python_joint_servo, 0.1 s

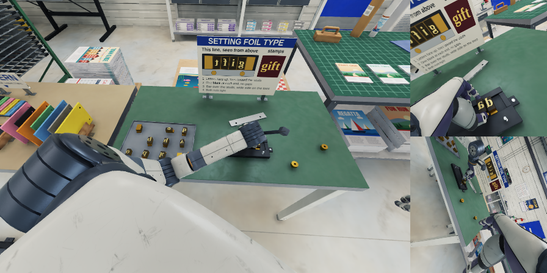R joints -5 55 15 124 74 -67 -47, 469 -340 209, 41 -12 -91, 48 87 10, 96, tips 15 -12 123, 21 106 124, 4 106 125, -13 107 122, -28 104 102. L joints 19 13 -32 102 -8 -85 70, 569 121 49, 14 -20 -97, -83 -55 0, 17, tips 15 -24 124, 15 -68 125, 7 -45 63, -11 -42 56, -22 -42 51. Torso joints 797. Base. Head 37 54. Camera 109 44 649, 47 36 -81, 60 -80 0
right.servo_j([-0.095, 0.959, 0.263, 2.161, 1.299, -1.177, -0.817])
right.gripper.move(0.096)
right.move_thumb(0.015, -0.012, 0.123)
right.move_index(0.021, 0.106, 0.124)
right.move_middle(0.004, 0.106, 0.125)
right.move_ring(-0.013, 0.107, 0.122)
right.move_little(-0.028, 0.104, 0.102)
left.servo_j([0.338, 0.220, -0.561, 1.779, -0.141, -1.485, 1.226])
left.gripper.move(0.017)
left.move_thumb(0.015, -0.024, 0.124)
left.move_index(0.015, -0.068, 0.125)
left.move_middle(0.007, -0.045, 0.063)
left.move_ring(-0.011, -0.042, 0.056)
left.move_little(-0.022, -0.042, 0.051)
torso.move(0.797)
base.move(0.000, 0.000, 0.000)
head.move(0.646, 0.938)

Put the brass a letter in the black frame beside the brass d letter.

left.servo_j([0.335, 0.222, -0.559, 1.764, -0.137, -1.461, 1.227])
left.gripper.move(0.002)
left.move_thumb(0.016, -0.042, 0.120)
left.move_index(0.017, -0.051, 0.121)
left.move_ring(-0.011, -0.043, 0.056)
head.move(0.648, 0.935)
